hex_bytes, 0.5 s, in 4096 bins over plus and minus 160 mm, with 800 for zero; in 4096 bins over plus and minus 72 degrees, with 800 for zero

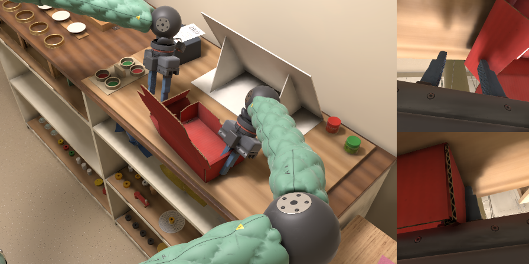R 73 908 733, -46 81 -37, 61 -1 -80, 9. L -109 844 957, -13 91 -39, 65 -22 -72, 52. Base. Camera 939, 1 72 69, 100 -1 0

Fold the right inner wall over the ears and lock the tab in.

800800800800800800F5F820B418A38487AE7F9870800800800
